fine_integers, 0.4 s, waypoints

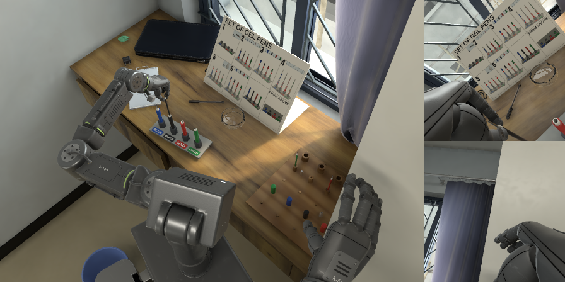R 234 -120 1640, 53 74 -42, 65 -3 76, 81, tips 13 -10 103, 18 89 104, 3 90 105, -11 90 102, -24 88 86. L 249 667 1102, 5 1 -100, -94 -34 -5, 0, tips 13 -29 104, 14 -45 106, 5 -36 61, -8 -34 54, -18 -33 49. Base. Camera 5 -276 2165, 22 53 -82, 87 -49 -8
23439,-12011,164014,14747,21716,16736,8060,1257,-1037,10329,1774,8902,10426,333,8964,10527,-1053,8993,10217,-2366,8786,8575,24927,66707,110157,-25439,17758,-471,0,1270,-2936,10413,1370,-4495,10557,526,-3634,6109,-838,-3364,5424,-1807,-3292,4909,0,0,0

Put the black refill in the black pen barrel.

23462,-12000,164011,14765,21717,16746,8060,1252,-1034,10329,1776,8898,10428,330,8961,10529,-1056,8989,10218,-2367,8783,8577,24895,66680,103837,-25441,17750,-476,0,1288,-3101,10367,1384,-4325,10502,524,-3632,6097,-852,-3384,5476,-1784,-3293,4900,7,-4,-2
